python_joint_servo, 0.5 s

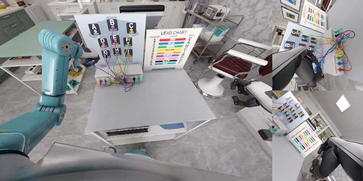R joints -4 26 37 141 56 -68 -16, 417 -356 287, 59 3 -81, 77 27 58, 13, tips 18 27 107, 18 67 107, 7 43 74. L joints 40 29 -4 117 27 -102 -23, 526 332 276, 23 40 -89, -87 50 0, 2, tips 18 -34 106, 19 -57 108, 7 -46 63. Torso joints 348. Base. Head 9 52. Camera 128 12 597, 61 9 -79, 15 -99 0
right.servo_j([-0.076, 0.457, 0.646, 2.469, 0.976, -1.190, -0.273])
right.gripper.move(0.013)
right.move_thumb(0.018, 0.027, 0.107)
right.move_index(0.018, 0.067, 0.107)
right.move_middle(0.007, 0.043, 0.074)
left.servo_j([0.692, 0.503, -0.076, 2.044, 0.468, -1.772, -0.407])
left.gripper.move(0.002)
left.move_thumb(0.018, -0.034, 0.106)
left.move_index(0.019, -0.057, 0.108)
left.move_middle(0.007, -0.046, 0.063)
torso.move(0.348)
base.move(0.000, 0.000, 0.000)
head.move(0.151, 0.908)

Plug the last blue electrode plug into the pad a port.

right.servo_j([-0.077, 0.457, 0.647, 2.467, 0.978, -1.190, -0.274])
right.move_thumb(0.018, 0.028, 0.106)
left.servo_j([0.692, 0.502, -0.076, 2.047, 0.468, -1.772, -0.406])
left.gripper.move(0.000)
left.move_thumb(0.019, -0.041, 0.103)
left.move_index(0.020, -0.049, 0.103)
base.move(0.004, 0.101, -0.142)
head.move(0.150, 0.908)
